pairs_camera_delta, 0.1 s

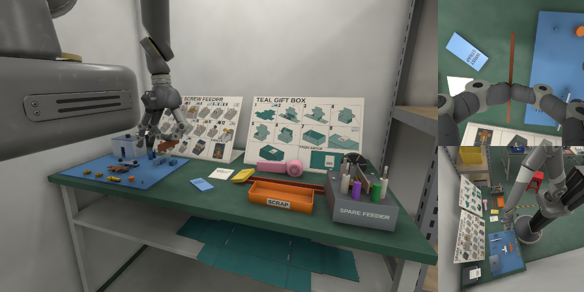R -164 -19 740, 7 97 25, -93 -2 36, 0, tips 0 -12 157, 30 95 176, 0 8 160, -30 95 177. Base. Camera 1130, -1 -96 -27

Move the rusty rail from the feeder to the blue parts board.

position x=-39 y=+37 z=+25 rotation rx=+0.3 ry=-0.2 rz=+0.2 thumb thumb_x=+0 thumb_y=+10 thumb_z=-7 middle middle_x=+0 middle_y=-17 middle_z=-11 ring ring_x=+0 ring_y=+0 ring_z=+0 | base forward=+0 left=+0 turn_left=+0.0
